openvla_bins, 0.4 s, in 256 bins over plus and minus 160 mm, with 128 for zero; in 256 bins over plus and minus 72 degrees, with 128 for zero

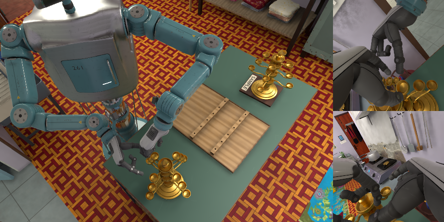R -88 181 880, 92 30 24, -13 84 -53, 59, tips 15 -4 124, 15 97 125, 6 43 74. L -51 146 898, 10 57 82, 70 -63 35, 29, tips 15 -16 124, 15 -76 125, 7 -44 74. Base. Camera 1939, -7 -54 -84

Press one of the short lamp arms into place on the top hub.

128 128 128 128 128 128 157 128 128 128 128 128 128 128 128 128 130 141 145 128 128 128 82 128 129 128 128 127 128 128 128 128 128 128 128
